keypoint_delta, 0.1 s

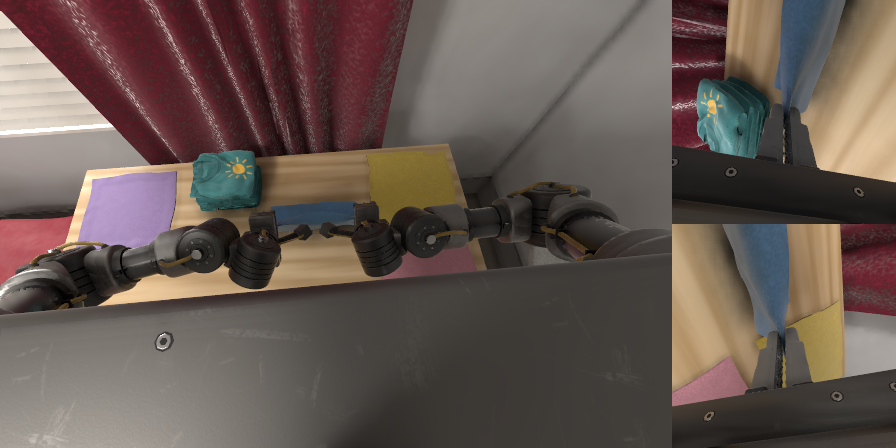R 59 642 299, -6 77 64, -8 -64 76, 5. L -151 642 278, -6 76 64, 8 64 -76, 4. Base. Camera 1616, 0 91 40, 100 0 0

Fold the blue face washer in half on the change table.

R501511492500508491500504499 L501512493500502496500509490 B500500500
